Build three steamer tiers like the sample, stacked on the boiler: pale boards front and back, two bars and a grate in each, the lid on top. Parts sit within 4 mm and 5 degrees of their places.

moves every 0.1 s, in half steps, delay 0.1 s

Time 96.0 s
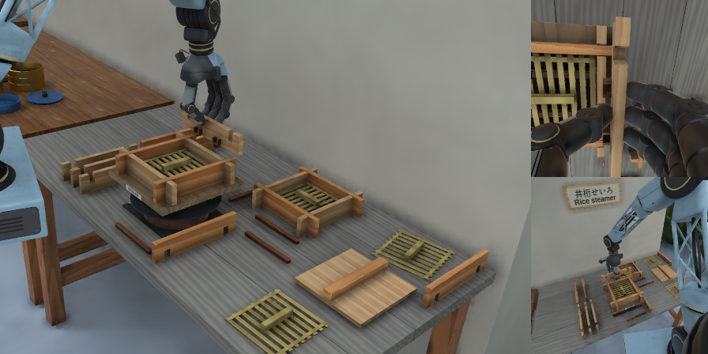C528 R468651617509599507574489566009t500482675i530514678m500514677r470514678e422507534

R481516481
R488518487
R494516494
R499512497
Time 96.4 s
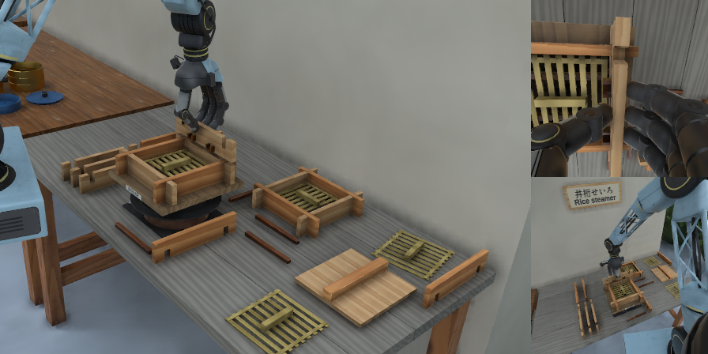C528 R465653614507600506575490566009t500482675i530514678m500514677r470514678e422507534

R500508500e511506498
Re510504497
hold
hold
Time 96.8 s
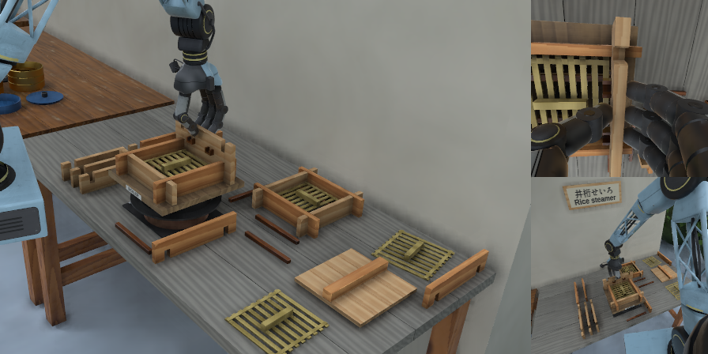C528 R465656614507600506575491566009t500482675i530514678m500514677r470514678e423507534

hold
Rt500509496i500495498m500496498r500495498
Rt500503499i500498500m500499500r500498500
Rt500499500i500501500m500501500r500501500
hold
Rt500499500i500501500m500501500r500501500
Rt500499500i500501500m500501500r500501500
Rt500497500i500503500m500503500r500503500
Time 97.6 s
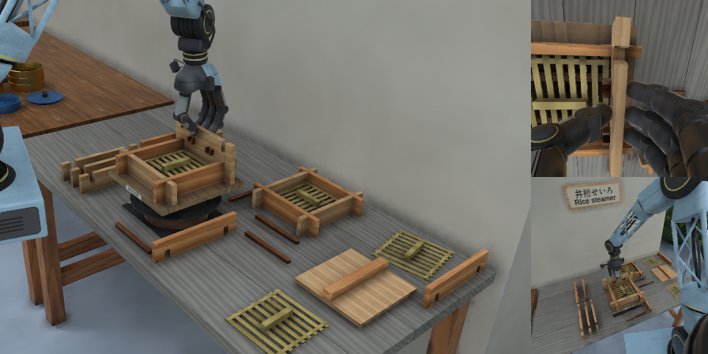C528 R465656614507600506575491566013t500479676i530515678m500516678r470516678e423507534

Rt500497500m500503500
hold
Rt500499500i500504500m500503500r500503500
R500498500
R500486500
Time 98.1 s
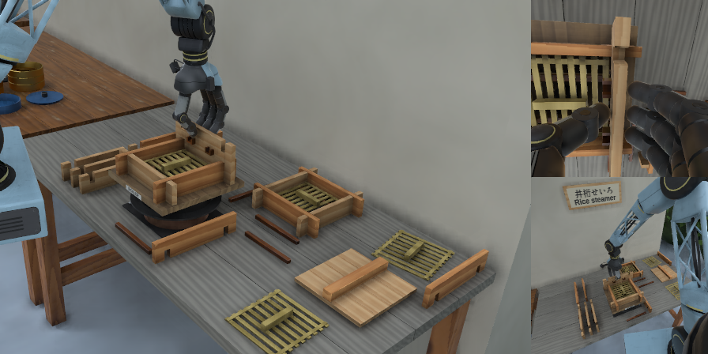C528 R465656614507600506575491566018t500477676i530518678m500518678r470518678e424507534

R495470502500494500500
R476454508500476500500r500501500
R452448517500454500500
R425462526499428502500
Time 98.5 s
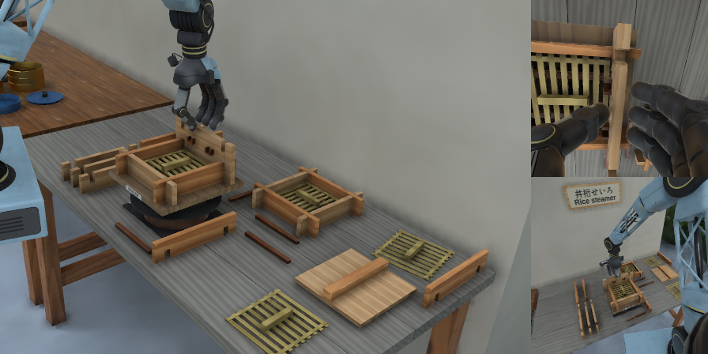C528 R463651615507600507570491571020t500477676i530521678m500520678r470520678e421505532

R403482534497412501500
R393498539497408501500
R386500540499412502500
R387502538499418502500
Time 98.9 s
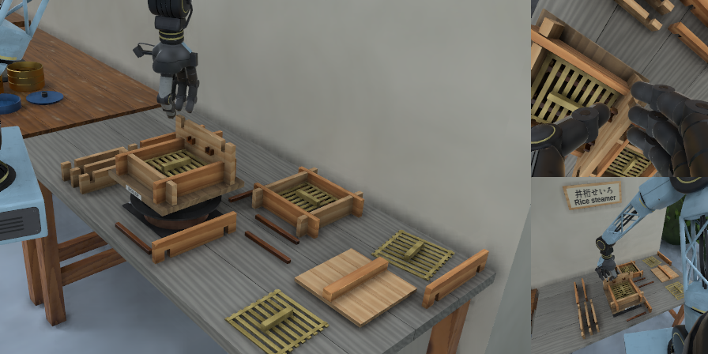C528 R445646621503600508521492597020t500477676i530521678m500520678r470521678e419504529

R389508539499426502500
R387530538498434499500
R387554538498444499500e527534561
R387580538499452502500e530546583
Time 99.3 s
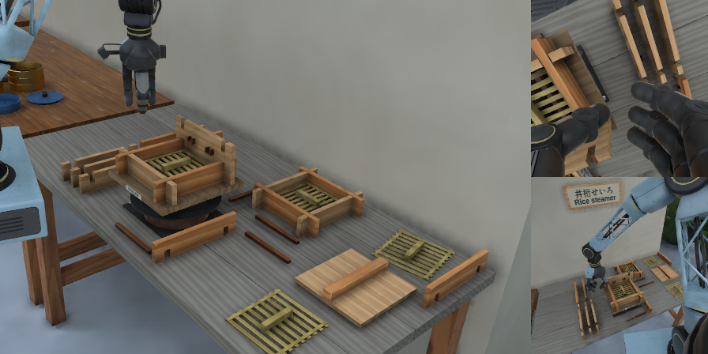C528 R422648629499600507468493595020t500477676i530521678m500520678r470521678e421506535

R390596540499458502500e520554598
R392600536500466500500e503554607
R394596535500476500500
R401592533500484500500
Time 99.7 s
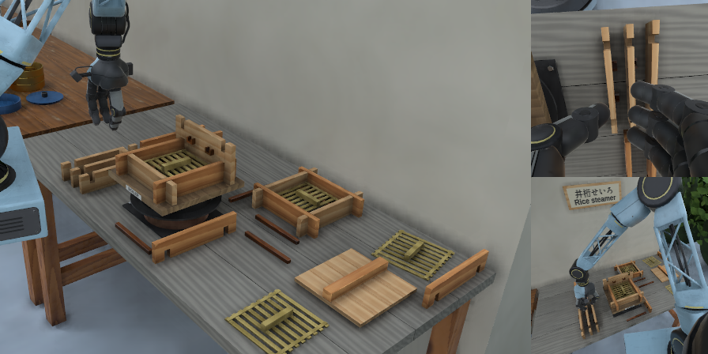C528 R402664636497600505443494582020t500477676i530521678m500520678r470521678e425517554

R408588533501490498500
R430566524503494499500
R457538513
R486512504
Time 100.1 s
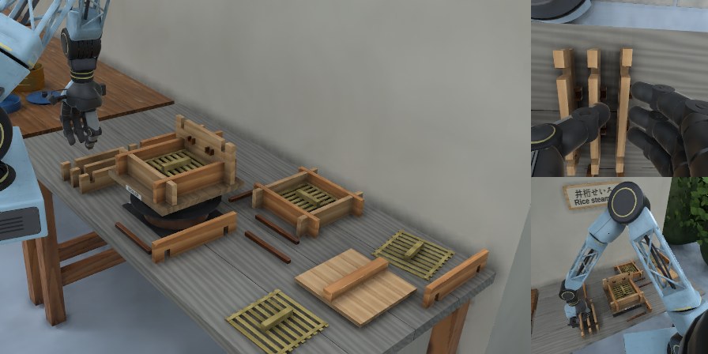C528 R380684644497600503433495574020t500477676i530521678m500520678r470521678e418527575

hold
hold
hold
R510512508
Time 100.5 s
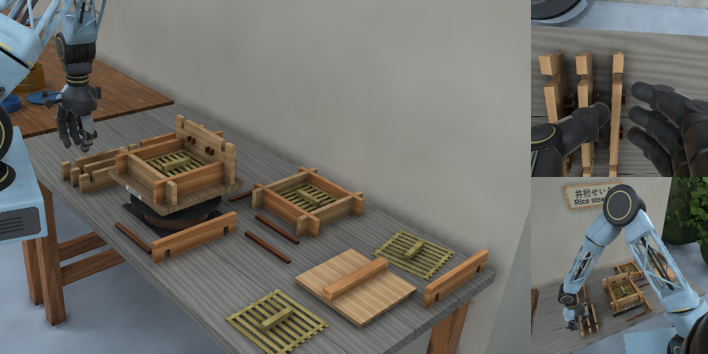C528 R379685644497600505433494574020t500477676i530521678m500520678r470521678e417528577

R521524518
R532536528
R537538532
R524540523
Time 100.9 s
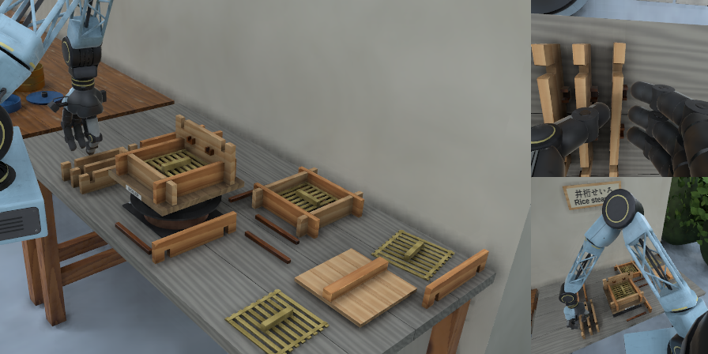C528 R381688647497600504433494574020t500477676i530521678m500520678r470521678e419532579

R511536510
R502526501
R501518498e501510509
Re503506503
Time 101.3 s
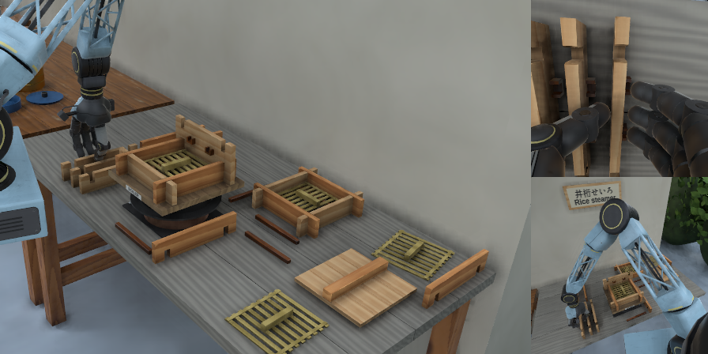C528 R386697651497600504433495574020t500477676i530521678m500520678r470521678e421537584

R500502500
hold
hold
Rt500501500i500498500m500499500r500499500
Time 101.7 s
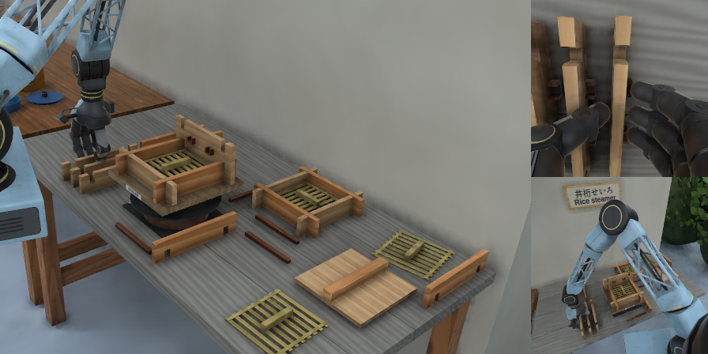C528 R386698651497600505433494574020t500477676i530521678m500520678r470521678e421538584

Rt500505500i500495500m500496500r500495500
Ri500495500
Ri500495500m500496500r500495500
Rt500505500i500494500m500496500r500495500
Rt500499500m500496501r500495500
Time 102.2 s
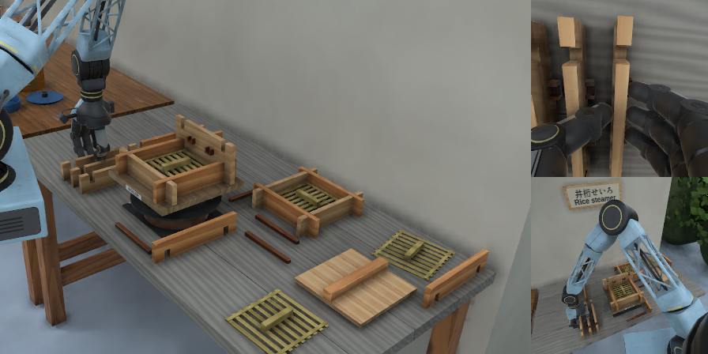C528 R386698651497600505433494574013t500480676i530517678m500517678r470517678e421538584

Ri500500499m500496501r500499500
Rt500504498i500498498m500500499r500499499
Rt500511496i500496498m500499498r500498498
Rt500516494i500493498m500496497r500495498
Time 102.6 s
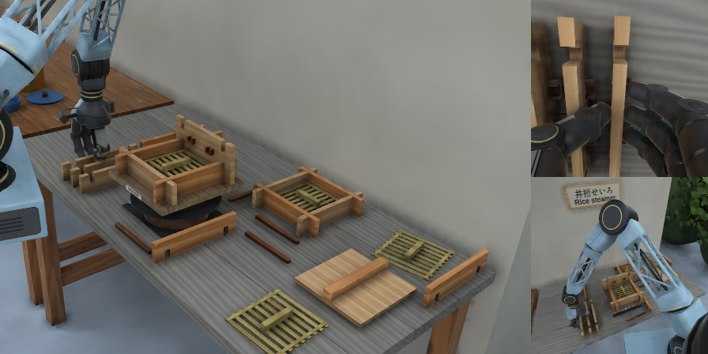C528 R386698651497600505433494574011t500479676i530514678m500514679r470515678e421538584

R500498500m500495498r500493498
R498486499m500494498
R499468497r500492497
R499436496500502500500i500492497
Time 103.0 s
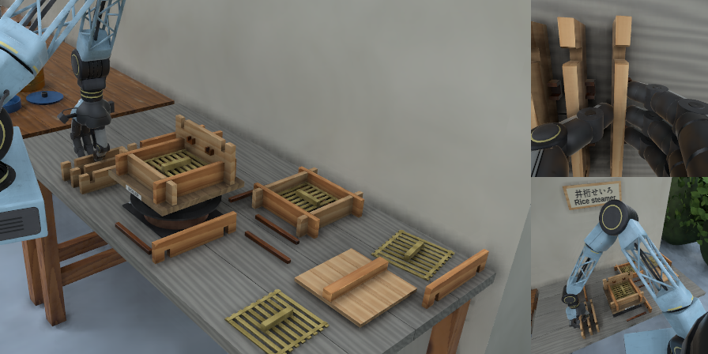C528 R385698651497600505433494574009t500482675i530514678m500515678r470515678e421538584

R505410493500504500500
R519392475500518500500
R538390452499534502500
R556396433501548503500
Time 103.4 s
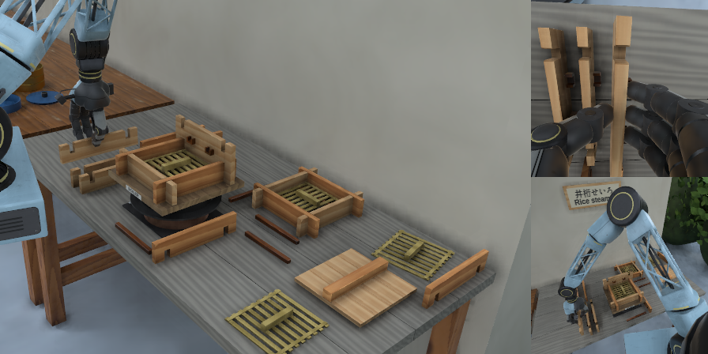C528 R387681649497600505437494578009t500482675i530514678m500515678r470515678e420527573

R566406421501558503500
R570414415499562502500e468422381
R574418411499564502500e459428382
R577428408500566500500e448436388
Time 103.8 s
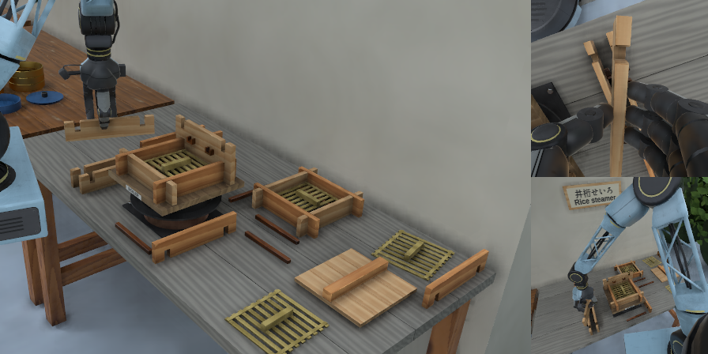C528 R399661633498600508471492595009t500482675i530514678m500515678r470515678e415509549

R581452402500572500500
R588478395500576500500
R591494392500578500500
R589496393500578500500
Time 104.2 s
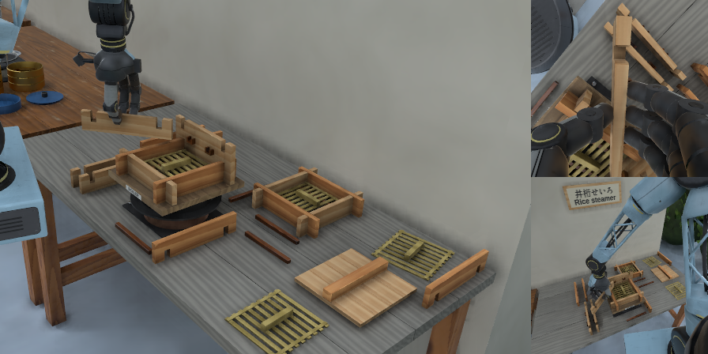C528 R415651614502600509520491598009t500482675i530514678m500515678r470515678e404498529

R585498398500574500500
R576498410498566499500
R552500436499546497500
R528498463499526497500
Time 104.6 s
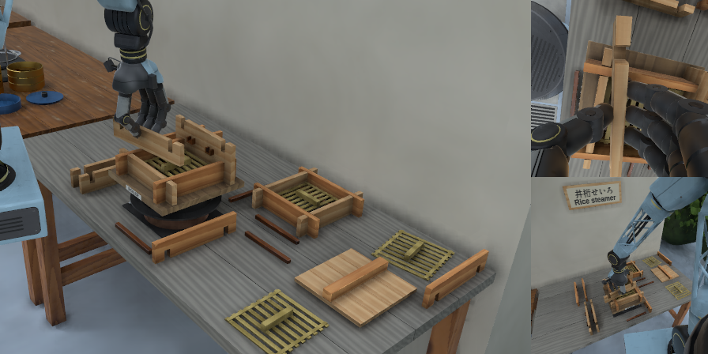C528 R432650593506599508566490575009t500482675i530514678m500515678r470515678e396494520

R511498487
R503498497498502499500
hold
hold
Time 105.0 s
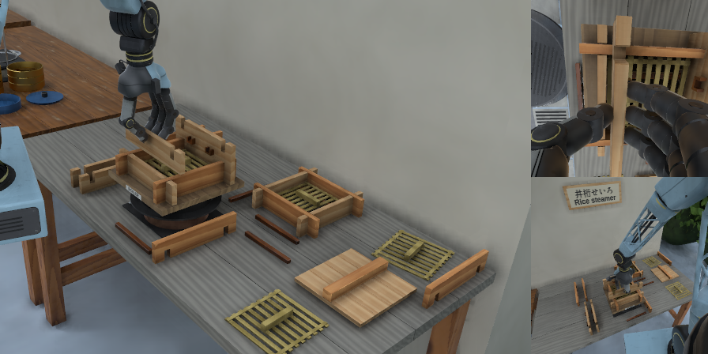C528 R436650588508599507574490566009t500482675i530514678m500515678r470515678e395493518

hold
R500500500
R493504495
R487510489
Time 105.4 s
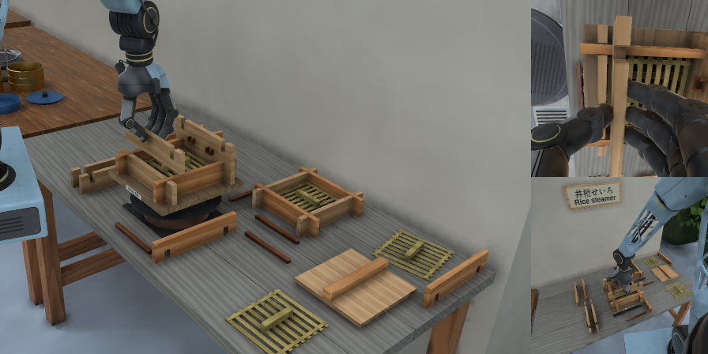C528 R436650588508599507574490566009t500482675i530514678m500515678r470515678e395493518

R481514483497502501500
R479518480
R488518487
R496516494
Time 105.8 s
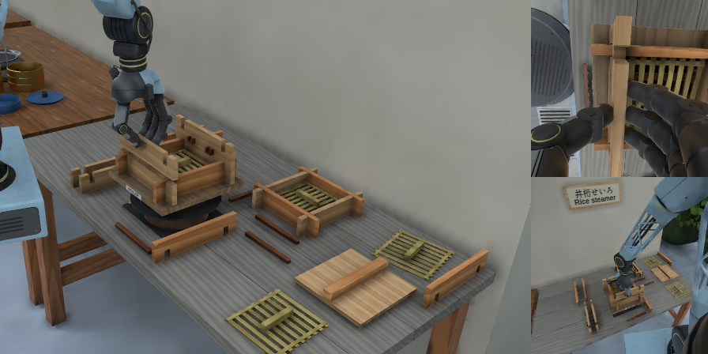C528 R432654585507600505575491566009t500482675i530514678m500515678r470515678e394493519

R501512498
R500508500
hold
hold
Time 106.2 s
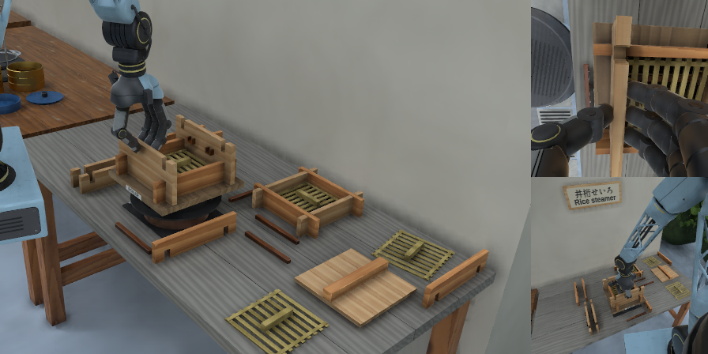C528 R432656585507600505575491566009t500482675i530514678m500515678r470515678e396494520

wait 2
Rt500511496i500495499r500494498
Rt500500502i500506502m500505502r500508503
Rt500474509i500550507m500524506r500544507
Rt500442506i500582497m500555506r500577499
Rt500432499i500590482m500556502r500596478
Rt500446493i500560478m500547496
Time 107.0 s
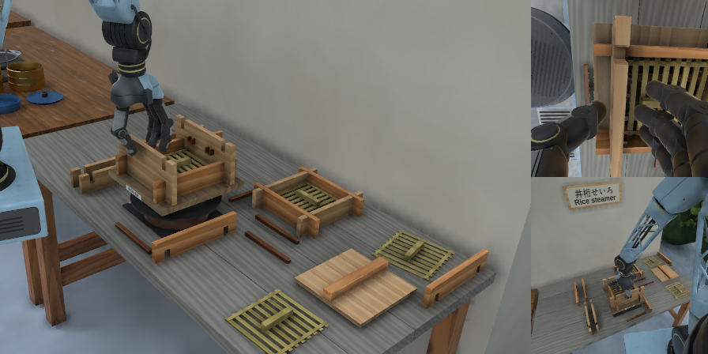C528 R432656585507600505575491566051t500463683i530556686m500537684r470552686e396494520

Rt500471493i500530484m500531493r500537479
Rt500486496i500516489m500518495r500515488
Rt500493497i500511491
R500498500t500497498m500501499r500503497
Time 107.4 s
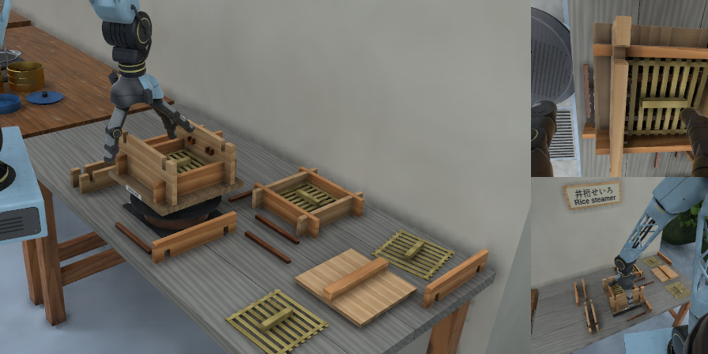C528 R432656585507600505575491566152t500412678i530618663m500588679r470622660e396494520

R506488508499506502500t500503498m500496499
R516470521499514502500t500507499m500492499
R536442549496530505500t500509499m500490499
R556422577495548507500t500510500m500490500
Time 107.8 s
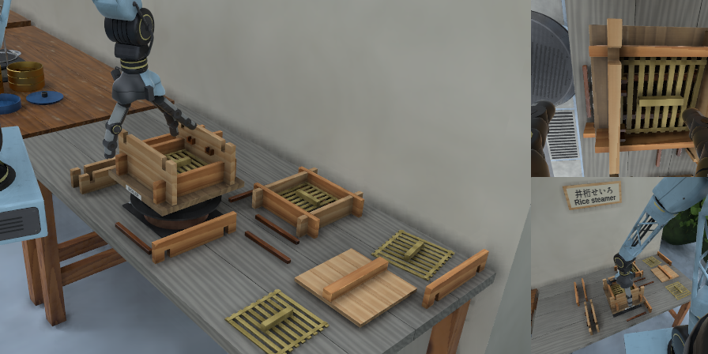C528 R433654586507600505577492564152t500411676i530621660m500587679r470622660e396494520

R570432597494560511500t500510500m500490500
R576460603495566513500t500508500m500489500
R580486605497568514500t500506500m500489500e594546565
R580506605498568512500t500506500m500489500
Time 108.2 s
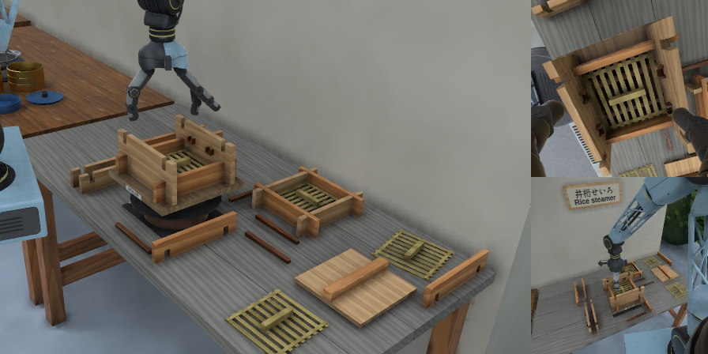C528 R446640604501600500596499528124t500424676i530621661m500572678r470621660e403497526

R577534599500566511500t500506500m500489500
R574560596502562511500t500507500m500488500
R572580591505560510500t500508499m500488500
R571590589506560508500t500509499m500488500
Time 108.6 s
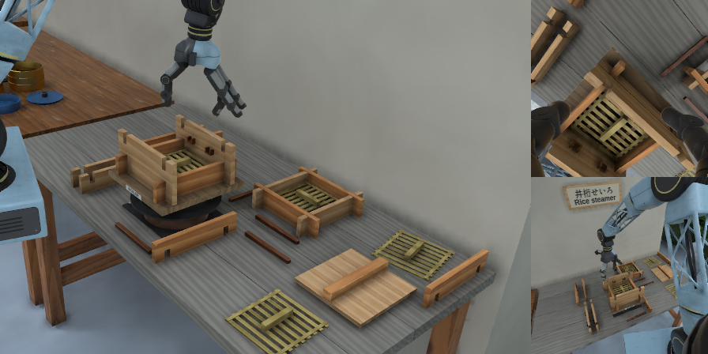C528 R459644622493600500599507487107t500430676i530621661m500561678r470621660e422510542

R568596590506560506500t500509499m500488495
R569602592508562507500t500509500m500488490
R567606585510558508500t500509500m500489485e562594564
R556610569509548505500t500510500m500490486e555590553
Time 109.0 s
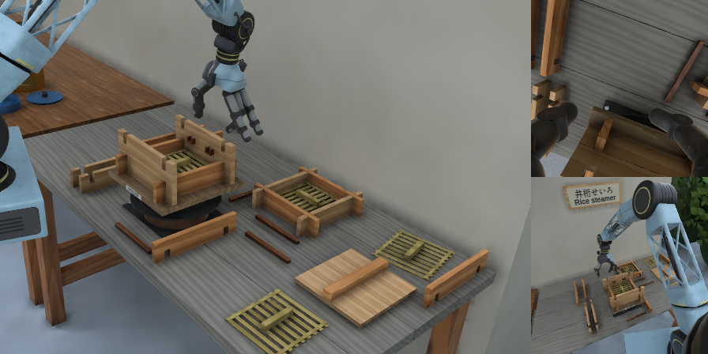C528 R475665643487599507581515443079t500440675i530621661m500543673r470621660e436528559

R539608546508532501500t500510499m500490491e542578543
R517600523505518498500t500510494m500490496e531562532
R506582506t500511489m500490499e522544521
R503554499t500511485m500489500e513526511
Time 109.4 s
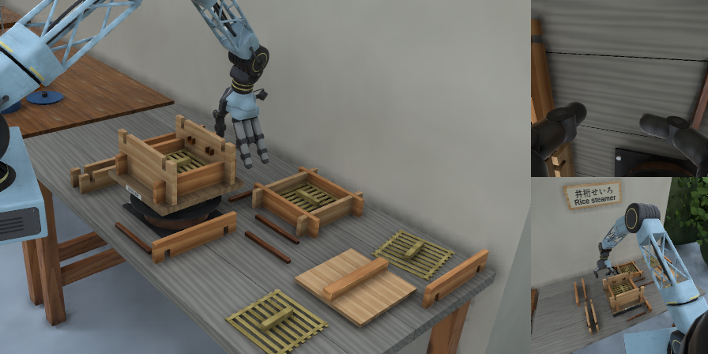C528 R484686654486598514563520425055t500451674i530621661m500530660r470621660e446545569

R501528498t500511487m500495500e507512505
Rt500510492m500495500e502502501
Rt500508496
Rt500507499
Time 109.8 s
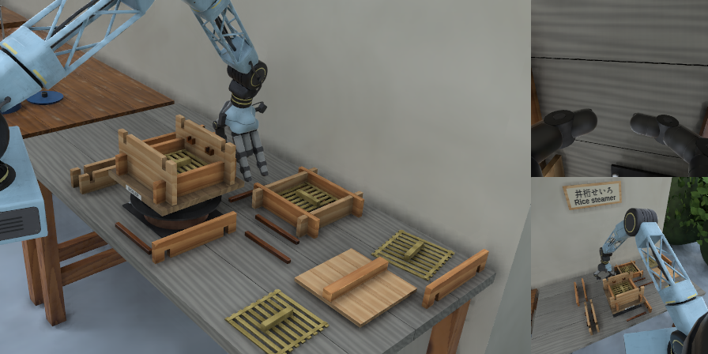C528 R484694654487598515563520425032t500466658i530621661m500521660r470621660e448549571

Rt500505500
Rt500506501
Rt500505501
Rt500505500
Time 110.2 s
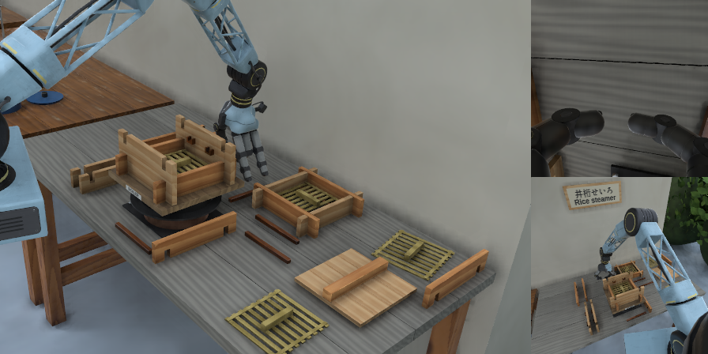C528 R484694654487598515563520425023t500472657i530621661m500519660r470621660e448549571

Rt500501500
R501504496t500501499i500503497m500496499r500503498
R500510487t500502500i500504496m500500501r500504497
R502520477t500501500m500499500r500503497
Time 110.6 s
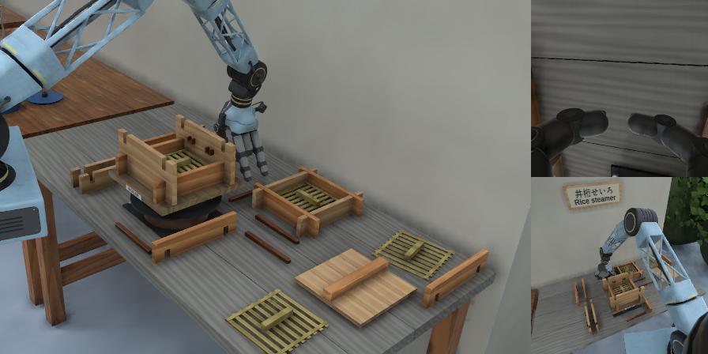C528 R484694654487598515563520425019t500476658i530621661m500519660r470622660e448549571

R502526465t500502501i500503497m500502501
R502530465t500502500m500501500r500501499
R501528479r500503497
R500526494i500503497
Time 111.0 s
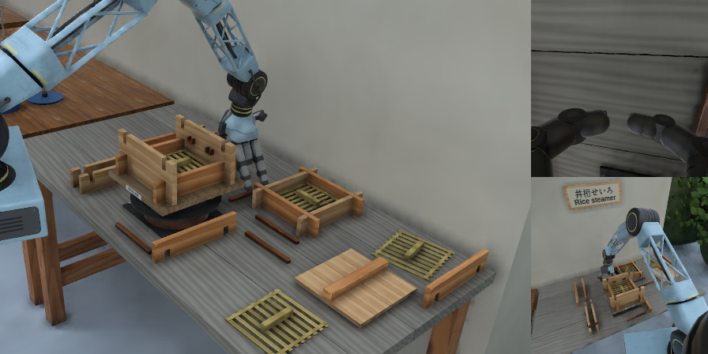C528 R484699648487598515563520425017t500478658i530619662m500519660r470622660e450549569

R500520500i500503497
R498512499i500506494
R494504504i500507494
R489500513
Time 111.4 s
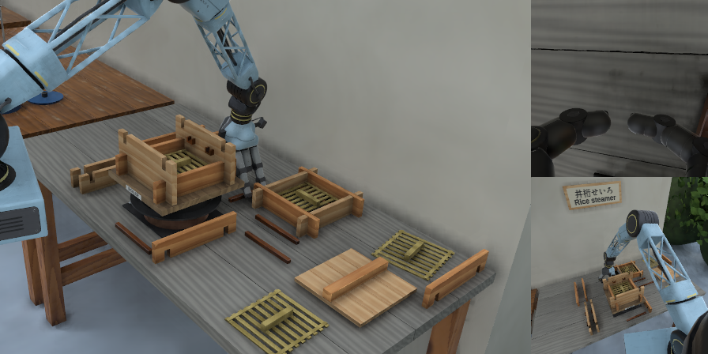C528 R484703647487598515563520425017t500479658i530618663m500519660r470622659e451552569

R481500523i500503497
R474500531i500503497
R468500537
R464500542i500505496
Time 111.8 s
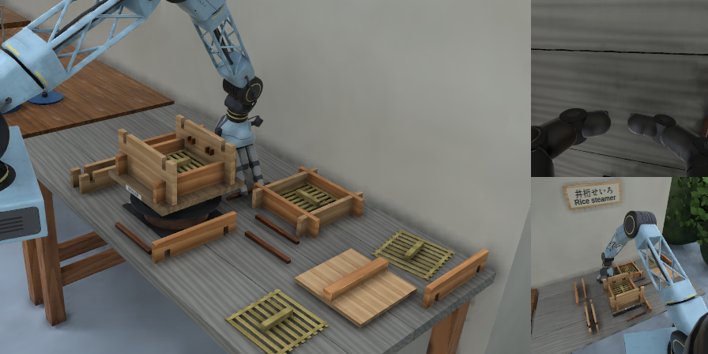C528 R481703651487598515563520425017t500479658i530621660m500519660r470622659e449552572

R461500545
R461500545
R461500545i500501499
R462500542
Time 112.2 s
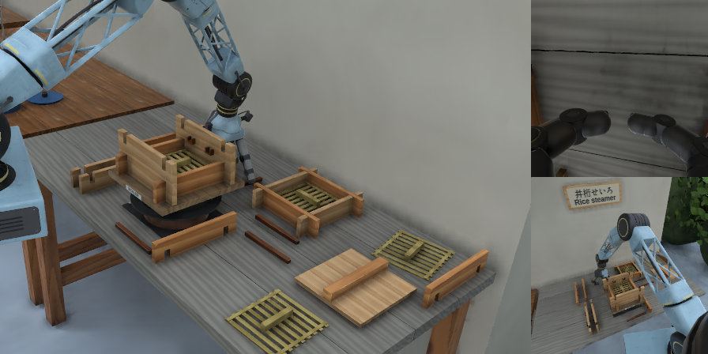C528 R473703660487598515563520425017t500479658i530625657m500519660r470622659e444553579

R468500537
R475500529502500501500
R483500519
R489498513
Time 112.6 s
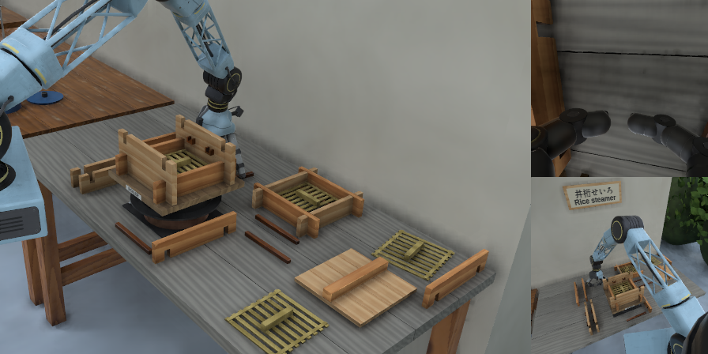C528 R467703668488598515563520425017t500479658i530625657m500519660r470622659e440555584

R494490506
R497478501
R501464498
R501462498
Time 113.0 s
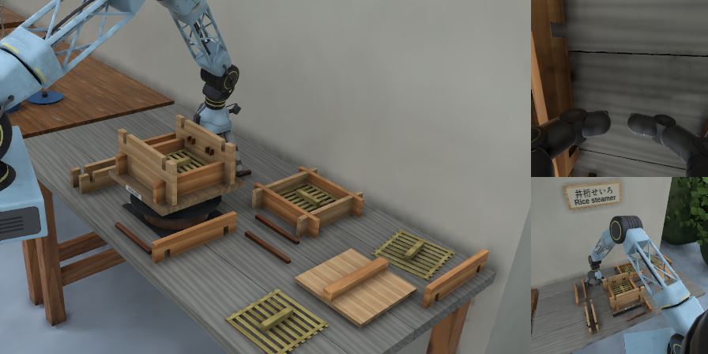C528 R465702670487598516563520425017t500479658i530625657m500519660r470622659e439554584

R502476501e501488490
R500492500
hold
hold
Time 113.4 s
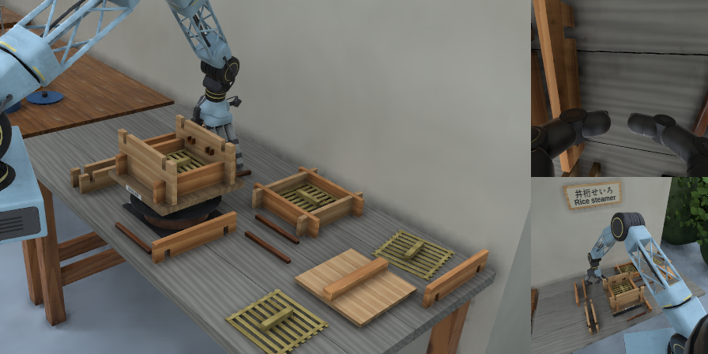C528 R465696670487598516563520425017t500479658i530625657m500519660r470622659e438551582

hold
R508500494498500499500
R520500486495500496500
R545500467489498490500
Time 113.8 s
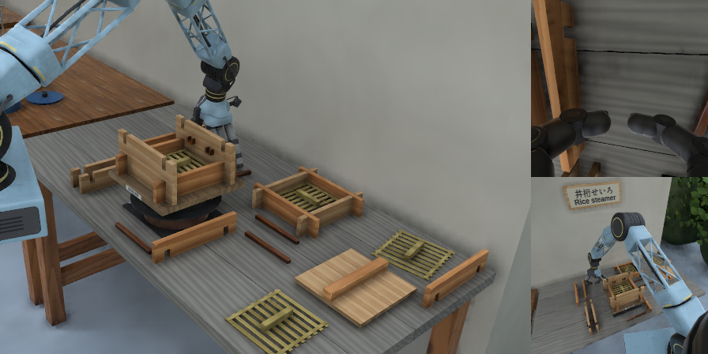C528 R466696670487598515563520425017t500479658i530625657m500519660r470622659e438551582

R569500448482498485500
R583500438479500482500
R581504439479500482500
R558512457484500486500
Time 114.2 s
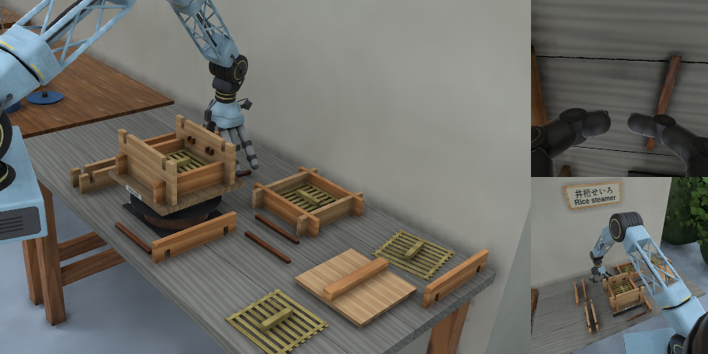C528 R478697660496600505565506424017t500479658i530625657m500519660r470622659e436550584

R535520474490500492500
R514516490495500496500
hold
hold
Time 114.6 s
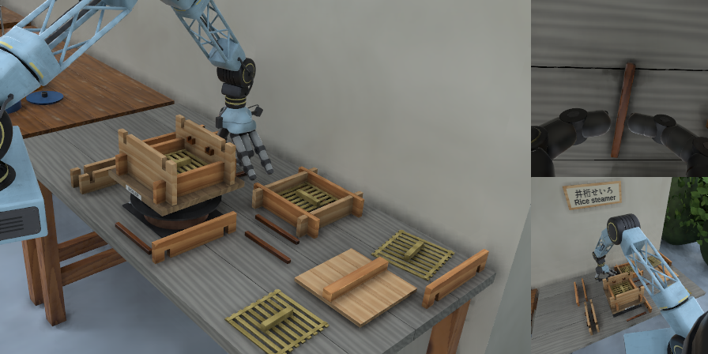C528 R487700654502600497565496424017t500479658i530625657m500519660r470622659e435553586

hold
R500512494500508500500
R498528487500514500500
R499540485500514500500e509518505
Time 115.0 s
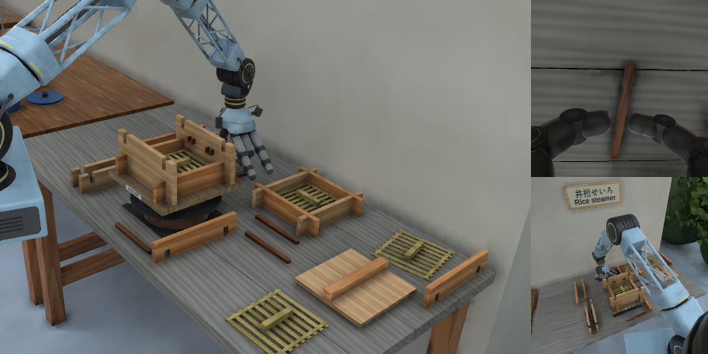C528 R487700654503600497565496424017t500479658i530625657m500519660r470622659e435553587

R500542487500512500500e511522506
R501536492
R499526497
hold
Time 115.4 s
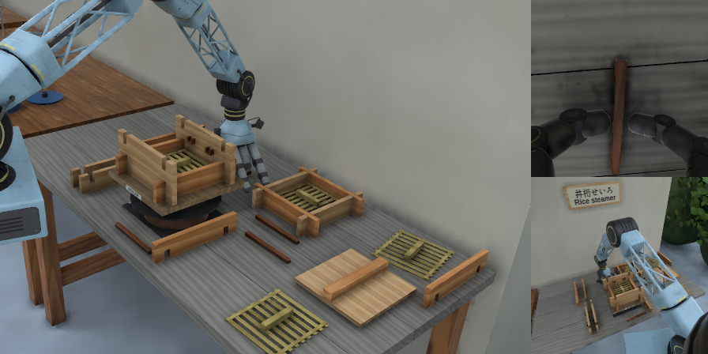C528 R487708651502600496557496418017t500479658i530625657m500519660r470622659e437557588

hold
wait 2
Rt500502500m500498500r500503497
Rt500505500m500495500
hold
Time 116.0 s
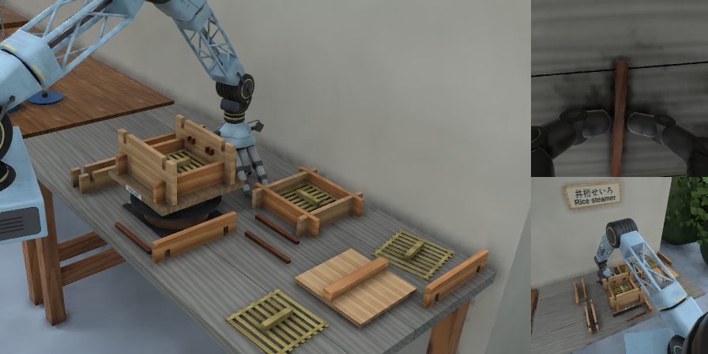C528 R487710651502600497557496418015t500479658i530625657m500518660r470622660e437558589

Rt500504500m500495500r500503497
Rt500504500m500495500
Rm500495500
Rt500499499m500499499
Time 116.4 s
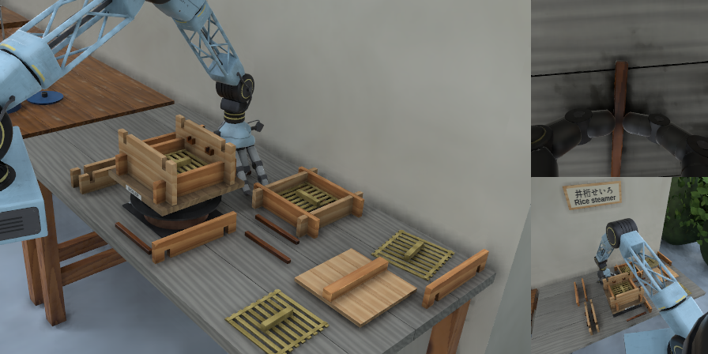C528 R487710651502600497557496418006t500483658i530625657m500513660r470621660e437558589

Rt500501498i500497503m500496497r500501499
R500500500i500493506r500498502
R500488500t500503499i500493506m500495498r500496503
R498472499i500492506r500495504
R498438499i500492506r500494504
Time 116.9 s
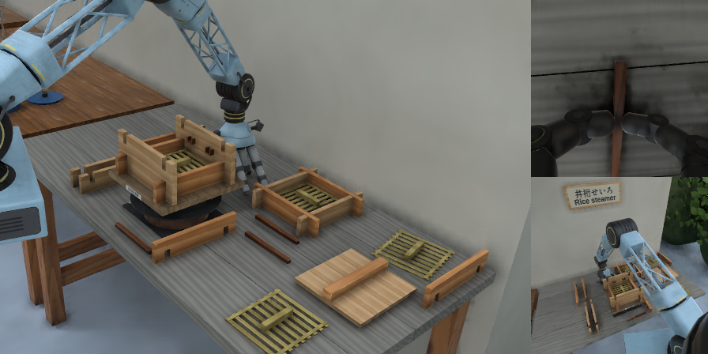C528 R486709651502600497557496418005t500483657i530620661m500512659r470618663e437558588

R498410499t500504498i500492506m500495497r500492506
R500392500i500492505r500492505
R500390500i500492505r500492505
R497390501i500492505r500495503e478442465
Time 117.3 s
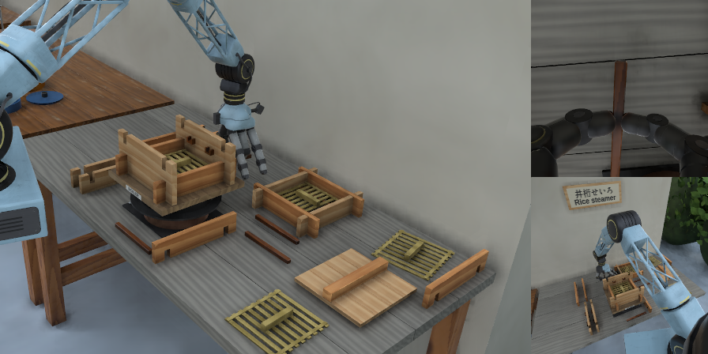C528 R486696651502600497557496418004t500484658i530612667m500512660r470612668e433547584

R497390501i500492505r500494503e478444465
R498390499i500493504r500494503e478448467
R498390495e474448465
R488390474m500495498r500495503e470438453
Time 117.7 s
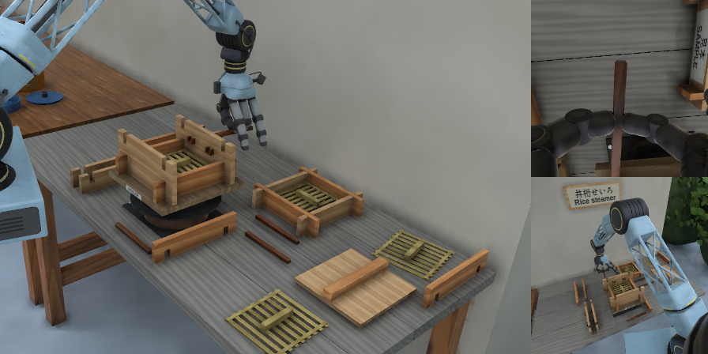C528 R486670651503600497557496418004t500484658i530601674m500512660r470602673e428535577

R478394448497496501500i500498501r500495502e464426439
R465412413497494501500
R455438387499492502500
R450468372499492502500i500498500r500498501
